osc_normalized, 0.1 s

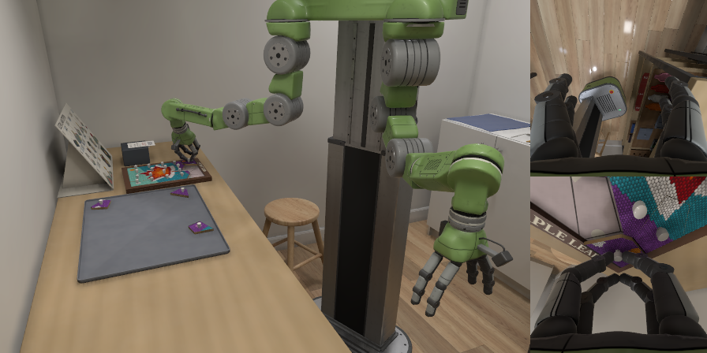R 104 -729 48, -39 -24 -89, 48 -88 2, 8, tips 18 -12 146, 18 12 147, -18 8 145, -18 -6 145. L 336 464 97, 0 0 -100, 93 -36 0, 126, tips 18 74 147, 18 -74 147, -18 -74 147, -18 74 147. Base. Camera 1050 674 601, -66 -66 -37, -71 71 -1

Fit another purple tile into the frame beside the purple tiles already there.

[-0.002, -0.002, -0.007, 0.000, 0.000, 0.000, 1.00, 0.000, 0.000, 0.000, 0.000, 0.000, 0.000, 0.000, 0.000, 0.000, 0.000, 0.000, 0.000, 0.000, 0.000, 0.000, 0.000, 0.000, 0.000, -1.00, 0.000, 0.000, 0.000, 0.000, 0.000, 0.000, 0.000, 0.000, 0.000, 0.000, 0.000, 0.000, 0.000, 0.000, 0.000]
